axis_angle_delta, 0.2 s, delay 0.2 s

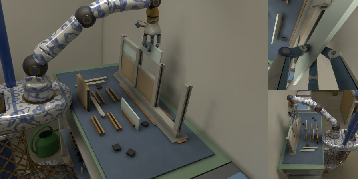R 636 -109 345, 13 2 -99, 99 -2 13, 1, tips 0 -15 146, 5 3 145, -4 3 145. Base. Camera -43 -1129 818, 43 74 -51, 89 -46 9

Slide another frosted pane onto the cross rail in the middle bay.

position: 0.0 0.0 -4.2; rotation: -1.00 0.07 -0.01 0.8; gripper: 3.9; thumb: 0.0 3.0 -2.1; index: -3.4 -2.0 -3.4; middle: 3.4 -1.9 -3.6
